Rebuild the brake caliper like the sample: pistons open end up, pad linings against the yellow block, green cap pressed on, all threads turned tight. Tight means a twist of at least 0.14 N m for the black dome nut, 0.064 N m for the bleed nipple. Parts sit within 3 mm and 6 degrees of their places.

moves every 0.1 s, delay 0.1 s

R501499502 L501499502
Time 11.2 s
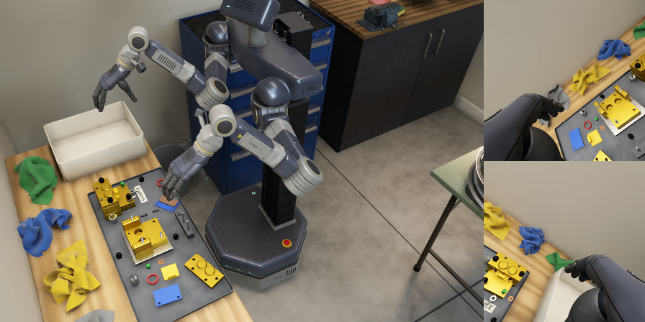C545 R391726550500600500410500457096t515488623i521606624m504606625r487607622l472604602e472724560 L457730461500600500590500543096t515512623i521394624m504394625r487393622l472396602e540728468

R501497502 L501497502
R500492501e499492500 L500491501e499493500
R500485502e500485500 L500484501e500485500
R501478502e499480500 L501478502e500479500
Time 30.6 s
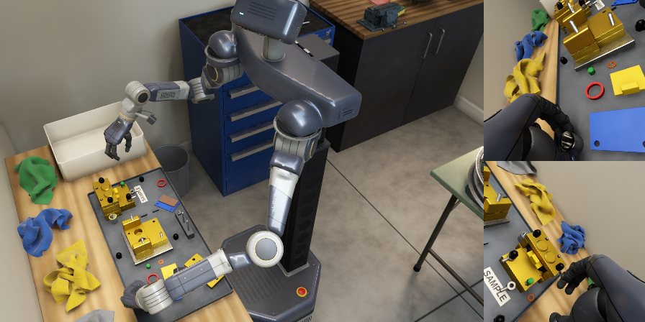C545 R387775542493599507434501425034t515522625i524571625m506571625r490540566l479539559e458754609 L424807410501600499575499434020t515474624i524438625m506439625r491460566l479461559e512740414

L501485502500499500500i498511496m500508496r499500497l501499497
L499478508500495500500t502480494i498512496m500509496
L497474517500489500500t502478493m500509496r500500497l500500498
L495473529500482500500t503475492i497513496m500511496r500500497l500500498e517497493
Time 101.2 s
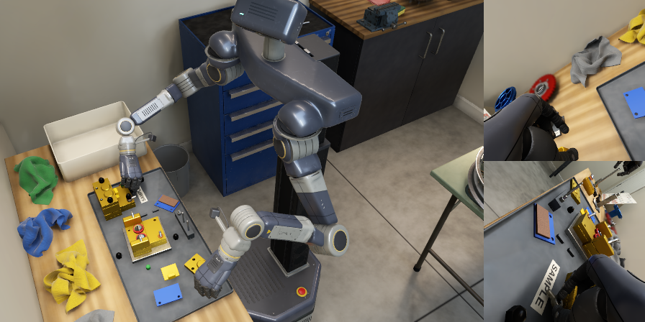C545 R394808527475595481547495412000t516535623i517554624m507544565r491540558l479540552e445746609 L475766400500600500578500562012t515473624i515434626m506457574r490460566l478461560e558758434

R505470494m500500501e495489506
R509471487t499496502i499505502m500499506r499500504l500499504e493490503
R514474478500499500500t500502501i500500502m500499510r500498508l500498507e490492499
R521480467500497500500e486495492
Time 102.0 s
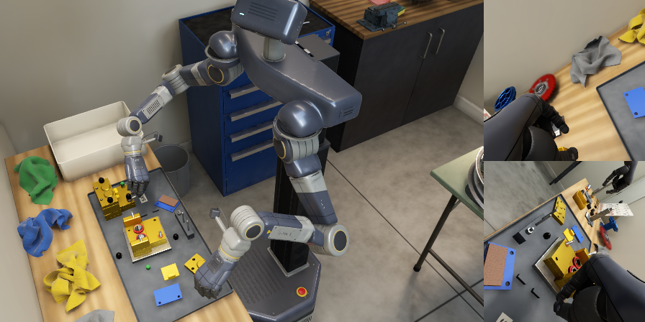C545 R407791505476595480552495415000t515539625i517552626m507543574r490540566l478539559e436740606 L475766400500600500578500562011t515472624i515434626m506457574r490460566l478461560e558758434

Rt500507497i501491497m500500498r500501499l501500499
Rt500505498i501494498m500500497r500500497l501500497
Rm500500497
Rm500500497r500500497
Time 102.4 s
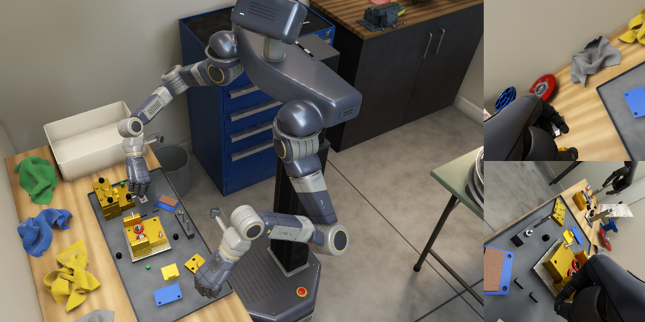C545 R407791505476595480551495414000t515540624i517551625m507543572r490540564l479539557e435740605 L475766401500600499578500562011t515472624i515434626m506457574r490460566l478461560e559758434

R499500503t500503499i500496499
R495503510t500497500i499504500m500500501r500500501l500500501
R489506520500501500500t500489500i498513500m500500504r500500502l500500502
R481510532500502500500t500486500i498519501
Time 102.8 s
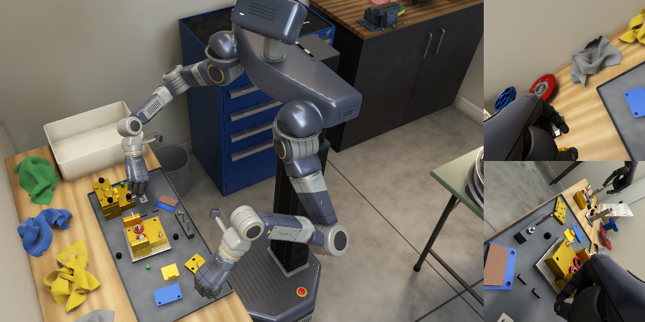C545 R405792508476595480551495414000t515539624i516552626m507543571r490540563l479539557e436740606 L475766400500600500578500562011t515472624i515434626m506457574r490460566l478461560e559758434

R477514538500503500500i499514500r500500502l500500502e515502513
R477518539500503500500r500500502l500500502e513502510
R481519532500502500500e510504506
R489518519e506506501
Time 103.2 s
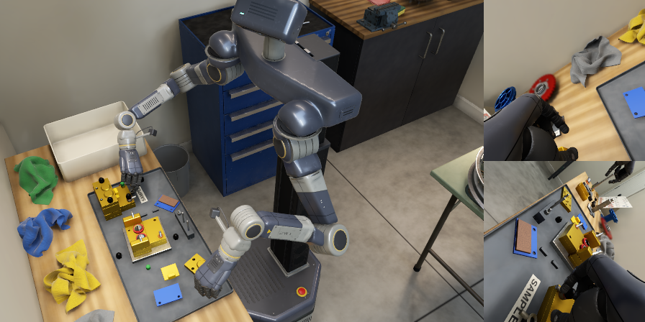C545 R395799524476595481548495412015t515526624i515568626m507544574r490540565l478539559e442742611 L475766401500600500578500562011t515472624i515434626m506457574r490460566l478461560e559758434

R496513508e502504498
R499506502
hold
hold
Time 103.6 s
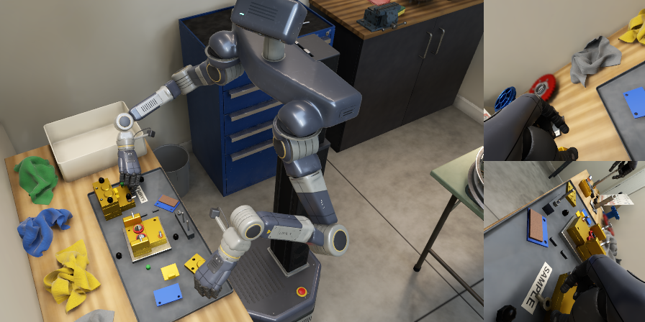C545 R393804527476595481548495412016t515525624i515568626m507544574r490540566l478539560e444743611 L475766401500600500578500562011t515472624i515434626m506457574r490460566l478461560e559758434

R501499501
R501501501
R501506502500500501500
R501511502
R500512501
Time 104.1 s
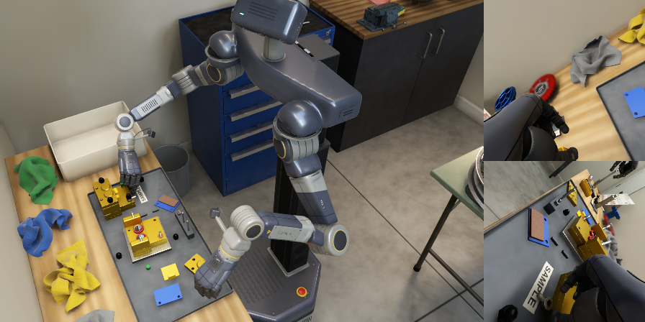C545 R393805528475595481548495412016t515525624i515568626m507544574r490540566l478539560e445744611 L475766401500600500578500562011t515472624i515434626m506457574r490460566l478461560e559758434

R501511500
R501508500
R501505500
hold
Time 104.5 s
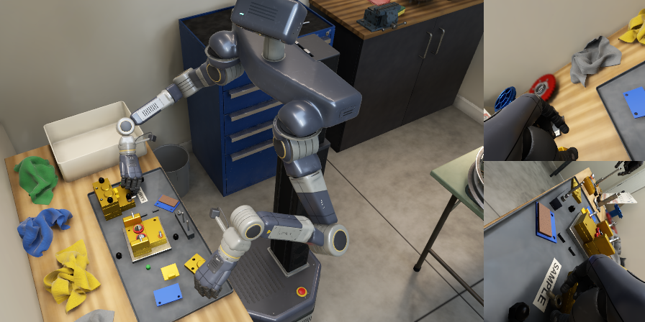C545 R393810528475595481547495412016t515525624i515568626m507544574r490540566l478539560e446746609 L475766401500600500578500562011t515472624i515434626m506457574r490460566l478461560e558758434

hold
Rt501504500i500496500
Rt501505500i500495500
Ri500495500
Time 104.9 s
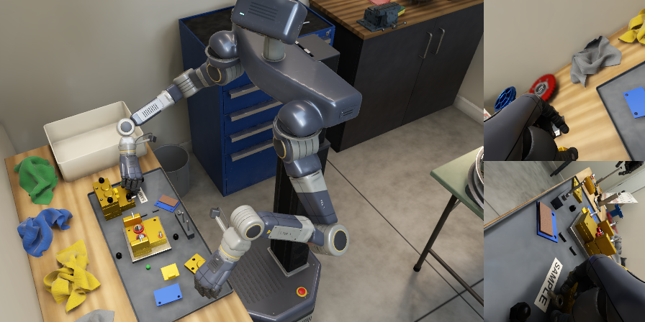C545 R393810528475595481547495412014t515526624i515567626m507544574r490540566l478539560e446746609 L475766401500600500578500562011t515472624i515434626m506457574r490460566l478461560e559758434

Rt500505500i500494500
Rt500504500i500494500
Rt500502500i500496500
Rt501504499i501496499l501500499
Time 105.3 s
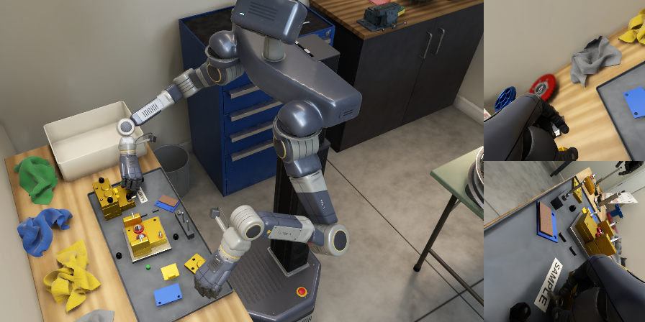C545 R393810528475595481547495412008t515530625i515562626m507544574r490540566l478539560e446746609 L475766401500600500578500562011t515472624i515434626m506457574r490460566l478461560e558758434

Rt501507498i501493497m500500497r500500497l501500497
Rt501505498i501496498
R501494501t501504499m500500497r500500497
R501487500m500500497r500501498l500501498
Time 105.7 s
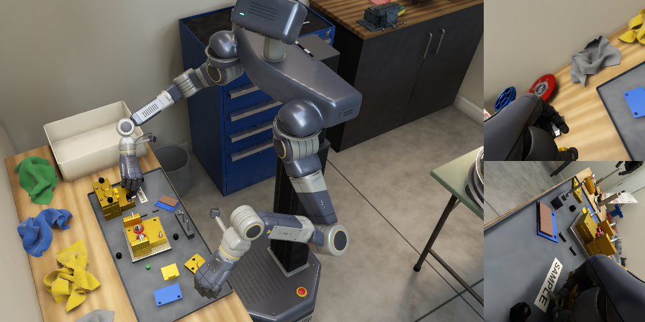C545 R393810528475595481547495412007t515530624i516561625m507544571r490540563l479539557e446746609 L475766401500600500578500562011t515472624i515434626m506457574r490460566l478461560e558758434

R502477498r500501498e495490506
R503471496e494487508
R508470489e493489505
R512472481e492491501
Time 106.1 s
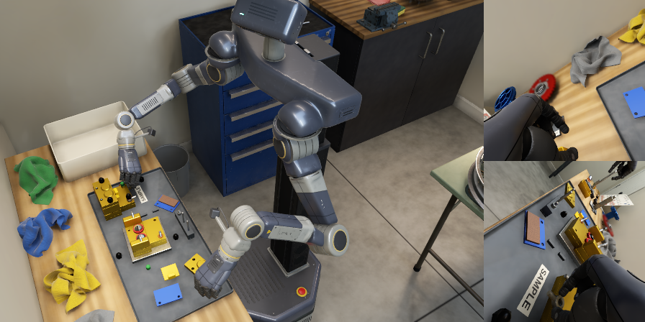C545 R394800526475595481547495412008t515530624i516561625m507544569r490541561l479540555e444743612 L475766401500600500578500562011t515472624i515434626m506457574r490460566l478461560e559758434

R519478470e489494495
R526484459e485497488
R530491452e482500481
R532495449e480502475
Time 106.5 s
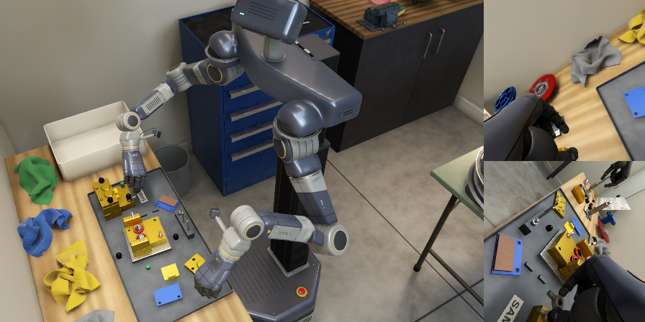C545 R403791511475595482547495412008t515530624i516561625m507544569r490541561l479540555e439740610 L475766401500600499578500562011t515472624i515434626m506457574r490460566l478461560e559758434

R533497448e479504469
R533497449e480504465
R533497450499499500500t500506499i500495499m500500498r500501498l500500499e482504461
R531497452t500507498i500494498l500501498e485505458
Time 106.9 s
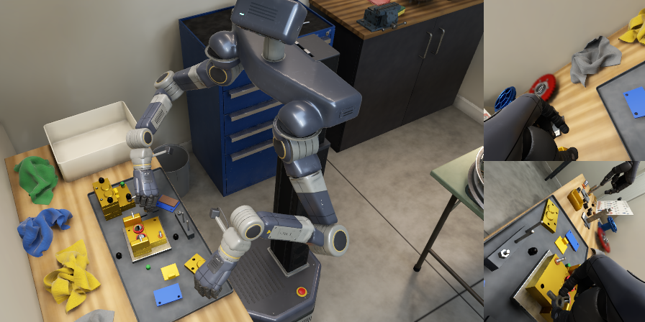C545 R417790487475595482548496412008t515530624i516561625m507544569r490541561l479540555e430741596 L475766400500600500578500562011t515472624i515434626m506457574r490460566l478461560e558758434

R526499460t501508498i501493498m500500497r500501498e489505462
R521500469i501492498m500500497r499501498l500501498e493503469
R513500480t501506498i501494498r499501498l500501498
R508502490t500504499i500497499l500500499
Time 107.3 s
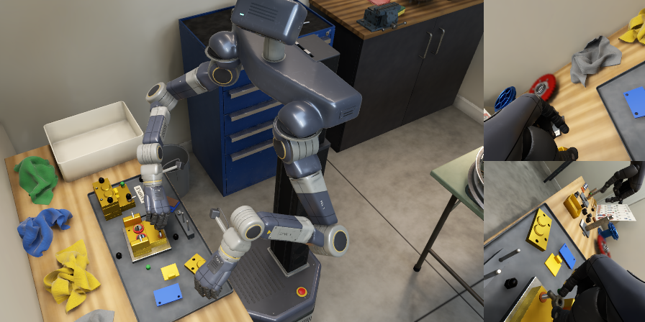C545 R428790470475595481548496413007t515531624i515561625m507544565r490542559l478541553e424742580 L475766400500600500578500562011t515472624i515434626m506457574r490460566l478461560e559758434

R504502497t500503499m499500501r500500501l501499501
R501500500m499500502
Rr500499502
hold
hold
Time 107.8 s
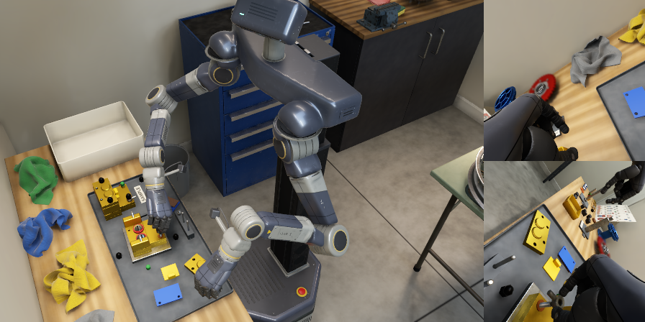C545 R429791468475595481548495413008t515530624i515562625m506544566r490542559l479540554e424743577 L475766400500600500578500562011t515472624i515434626m506457574r490460566l478461560e559758434

hold
Rm500500502r500500501l500500501
R500499502
hold
R500500502
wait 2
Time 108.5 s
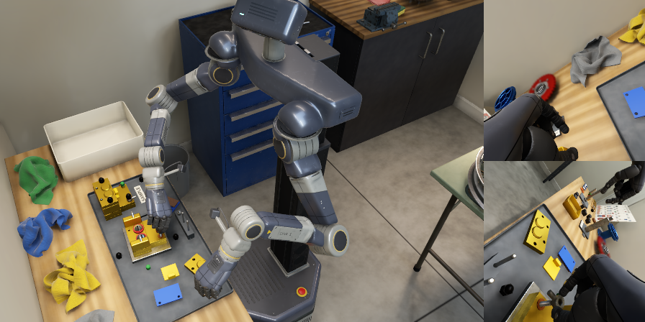C545 R429791469475595481548495413007t515530624i515562625m506544568r490541561l478540555e424743577 L475766400500600500578500562011t515472624i515434626m506457574r490460566l478461560e559758434

R501500502502497499500
R501502502504494497500
R500504502503495498500
R500507502502498499500
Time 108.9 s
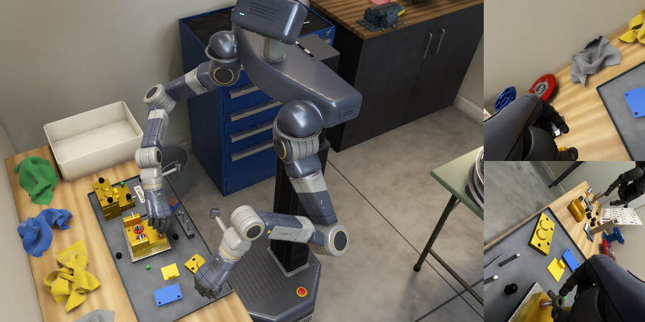C545 R429792469478596483553497415007t515530624i515562625m506544568r490541561l478540555e423742576 L475766400500600500578500562011t515472624i515434626m506457574r490460566l478461560e559758434

R501511501
R501513501
R501511501
R500508501
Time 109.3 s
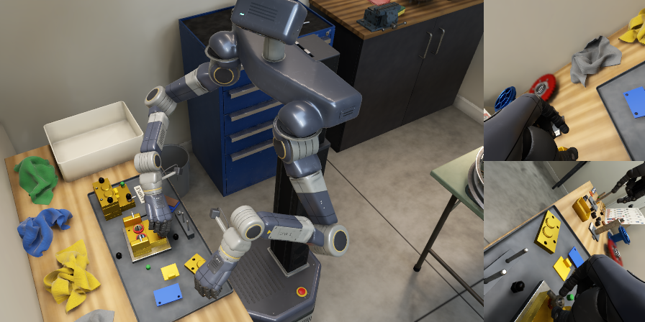C545 R429797469479596484554498416007t515530624i515562625m506544568r490541561l478540555e424743575 L475766400500600500578500562011t515472624i515434626m506457574r490460566l478461560e559758434

R500504501
R501501501
hold
hold
Rt499503499i500497499
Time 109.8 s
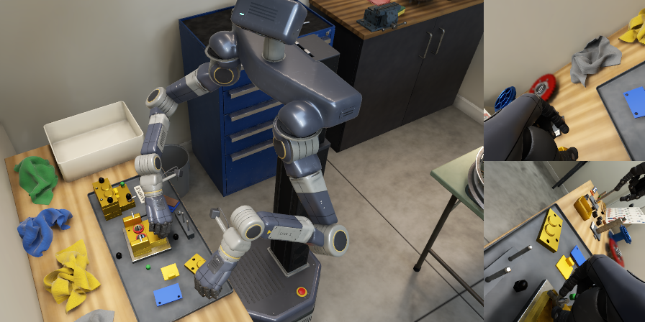C545 R429798469479596484554498416007t515530624i515562625m506544568r490541561l478540555e424744575 L475766400500600500578500562011t515472624i515434626m506457574r490460566l478461560e559758434

Rt500501500i500499500
Rt500499500i500501500
Rt501498500i500502500
Rt501496500i500503500
Rt500496500i499504500
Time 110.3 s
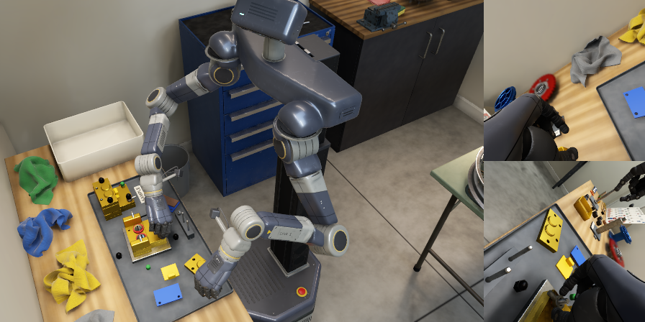C545 R429798469479596484554498416010t515529624i515563625m506544568r490541561l478540555e424744575 L475766400500600500578500562011t515472624i515434626m506457574r490460566l478461560e559758434

Ri500505500m500500502r500500502l500500501
Rr500499503l500500502
Rm500500502r500498503
Rm500500502r500499503l500500502
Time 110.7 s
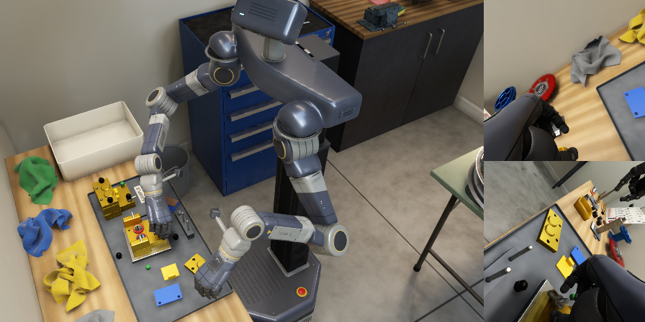C545 R429798469479596484554498416016t515525624i516568625m506544570r490541563l478540556e424744575 L475766400500600500578500562011t515472624i515434626m506457574r490460566l478461560e559758434

R500499501m500500502
R500495501m500500502r500500502l500500502
R501491501m500500502
R501493501m500500502r500500501
R500497501m500500502l501499501
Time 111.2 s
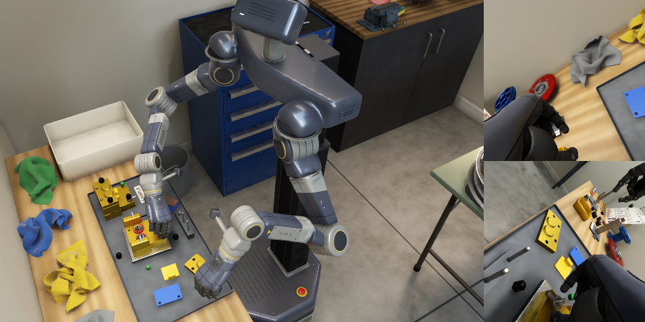C545 R429796469479596484554498416016t515525624i516569625m506544572r490540566l478540558e424743575 L475766400500600500578500562011t515472624i515434626m506457574r490460566l478461560e559758434

hold
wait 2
Rt500496501i499506501
Rt500485502i499518502
Rt499472501i499529500
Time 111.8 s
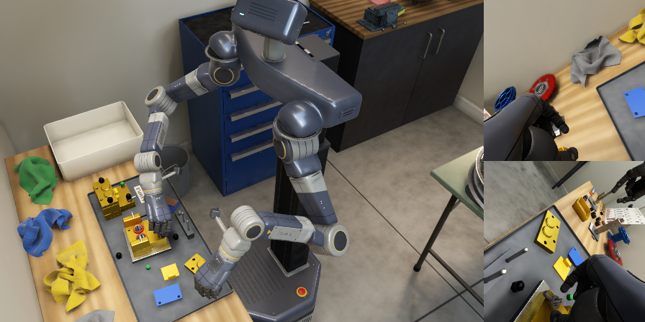C545 R429796469479596484554498416017t515525624i515570626m506543574r490540566l479539559e424743575 L475766400500600500578500562011t515472624i515434626m506457574r490460566l478461560e559758434

Rt500468498i500530497
Rt500476497
hold
hold
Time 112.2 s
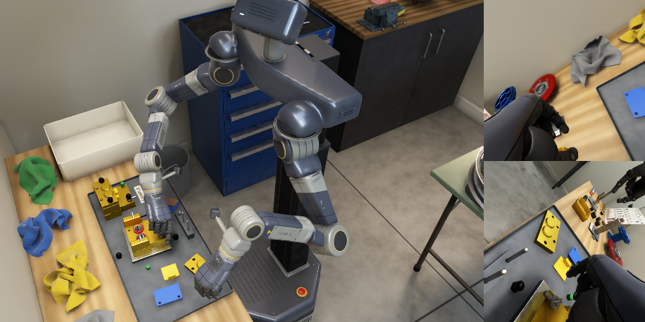C545 R429796469479596484554498416066t515493624i515603624m506544574r490540566l479539559e424743575 L475766400500600500578500562011t515472624i515434626m506457574r490460566l478461560e559758434

hold
hold
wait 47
R501491501t500507501i500490501
R500482502500501500500t500511501i500490502
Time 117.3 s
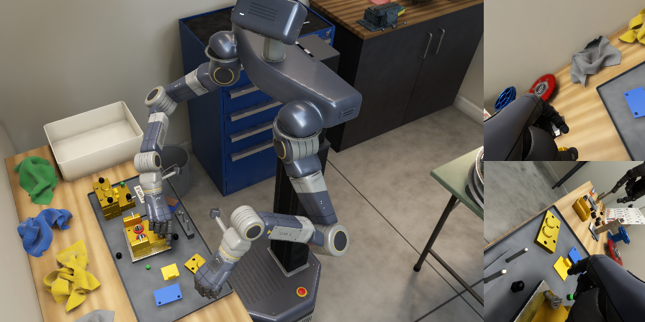C545 R429796469479597484554498416071t515488623i515605624m506544574r490540566l479539559e424743575 L475766400500600500578500562011t515472624i515434626m506457574r490460566l478461560e559758434

R498471506500504500500t500508501i500491501e492487505
R495464511501508500500t500505500i500495500
R489468520502517499500t500501500i500498500
R484478529503525497500t500511501i500490501m500500499r500500499l500500499
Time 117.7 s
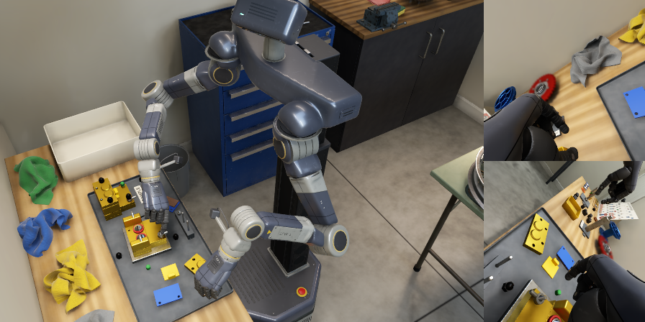C545 R427782473478597487545499411055t515498624i515593625m506544574r490540566l479539559e421738577 L475766400500600500578500562011t515472624i515434626m506457574r490460566l478461560e559758434

R480493535504530496500t500503500i500499500m499500500r500501500l500499500
R478504538504533496500t500508501i500491501m500500499r500500499l500500499
R478509539504534496500t500498499i500504499m500500501r500500501l500500501e518512525
R478509539503534495500e519511522
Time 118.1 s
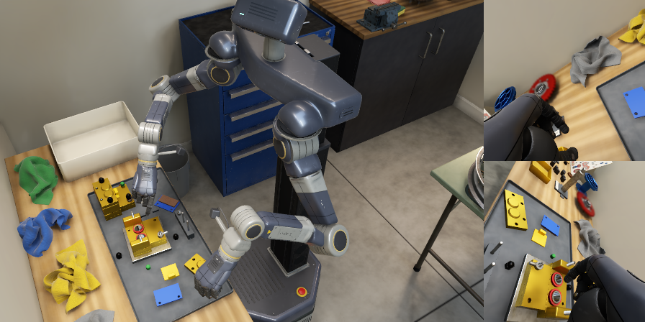C545 R418780489481598502499502400046t515505625i515587626m506544574r490540565l478539559e426740589 L475766401500600500578500562011t515472624i515434626m506457574r490460566l478461560e559758434

R477509539502534495500
R477509539502534495500t500498500i500502500
R477509540501534494500
R476509540500534494500
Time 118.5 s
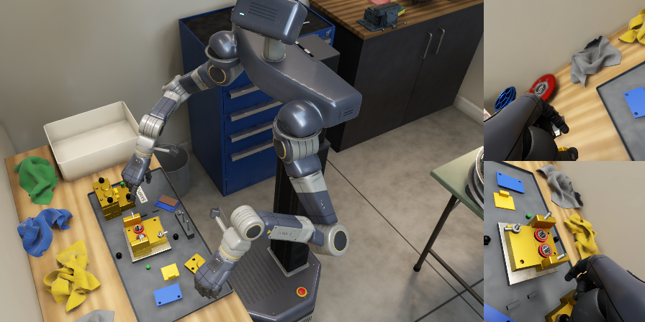C545 R408785507493599512449507414051t515502624i515592625m506544575r490540566l478539560e436747598 L475766400500600500578500562011t515472624i515434626m506457574r490460566l478461560e559758434

R476510541500534495500e520510510
R476510541499533495500e518508508
R477512540498533495500e519510505
R479514538498532496500e519511502
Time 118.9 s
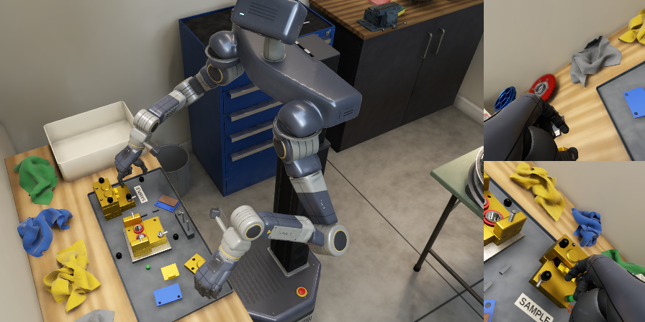C545 R398789525508599510414512451051t515502624i515592625m506544575r490540566l478539560e446752603 L475766400500600500578500562011t515472624i515434626m506457574r490460566l478461560e558758434

R483519532498526497500
R488524523499518498500
R493523513500510499500
R498518505500504500500
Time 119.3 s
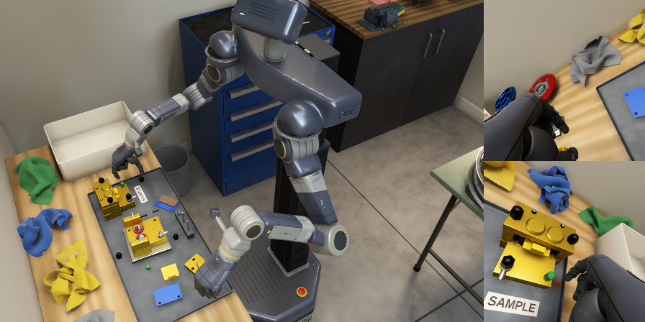C545 R391799537515599503403516484051t515502624i515592625m506544575r490540566l478539560e454757603 L475766401500600500578500562011t515472624i515434626m506457574r490460566l478461560e558758434

R500509502
R501502500500500500500
hold
hold
hold
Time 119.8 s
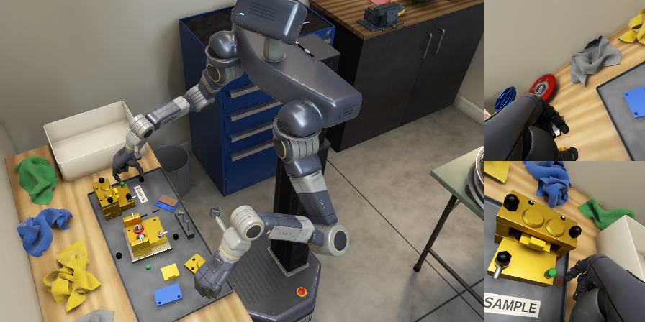C545 R391802538516599502402516486051t515502624i515592625m506544575r490540566l478539560e456758602 L475766400500600500578500562011t515472624i515434626m506457574r490460566l478461560e559758434

hold
hold
hold
R501499500
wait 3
R502504501
R503510502
R502512502
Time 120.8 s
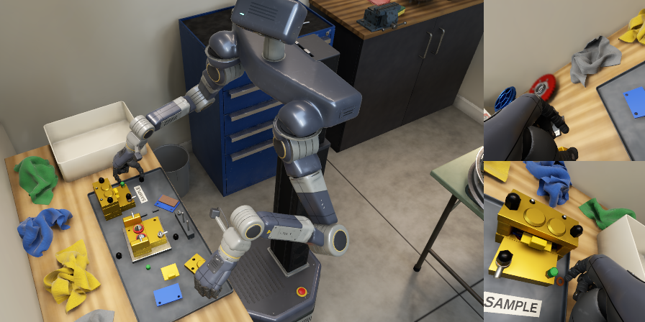C545 R391804537516599502402516485051t515502624i515592625m506544575r490540566l478539560e457758602 L475766400500600500578500562011t515472624i515434626m506457574r490460566l478461560e559758434

R501512501e503501500
R501510500e501500500
R501507501
R500503501
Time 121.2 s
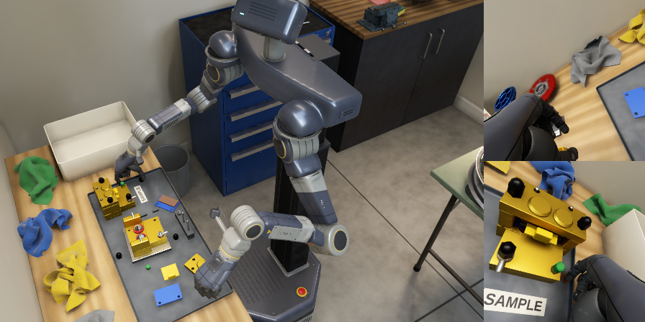C545 R391809538516599503402516485051t515502624i515592625m506544575r490540566l478539560e459759602 L475766400500600500578500562011t515472624i515434626m506457574r490460566l478461560e558758434

hold
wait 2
R501502501i500501500
R502502501
R507502500i501502500
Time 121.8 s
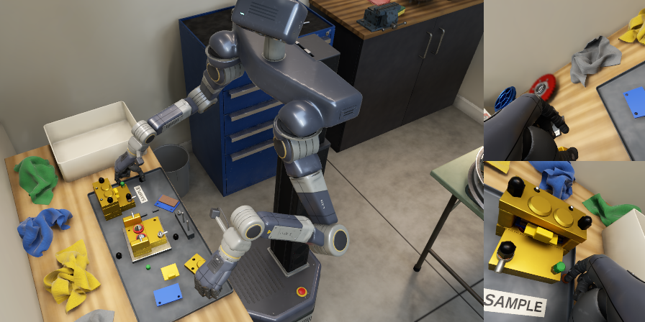C545 R391809538515599502402515485051t515502624i515591625m506544575r490540566l478539560e459759602 L475766400500600500578500562011t515472624i515434626m506457574r490460566l478461560e558758434

R513502499
R519502499
R521501499
R520501499i501497501
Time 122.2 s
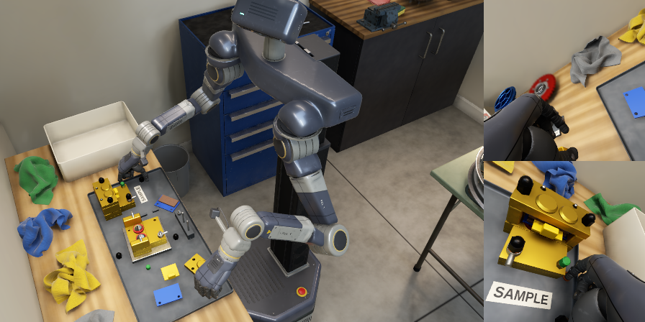C545 R395809537514599502402515485053t515502624i515595625m506544575r490540566l478539560e463761602 L475766400500600500578500562011t515472624i515434626m506457574r490460566l478461560e558758434

R517500499500500499500
R511496500i500496501
R504492501i500496500
R501493501i500499500
